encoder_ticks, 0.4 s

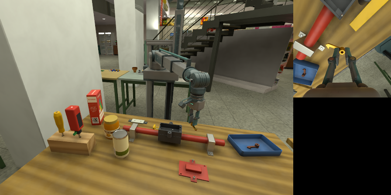R joints -23 88 178 181 0 -88 -111, 802 324 83, 0 0 -100, -71 -70 0, 16. Torso joints 700. Base. Camera 1471 239 485, -89 -23 -39, -24 97 0
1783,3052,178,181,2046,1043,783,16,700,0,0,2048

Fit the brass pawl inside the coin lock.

1809,3092,184,188,2047,1003,1088,0,700,0,0,2048
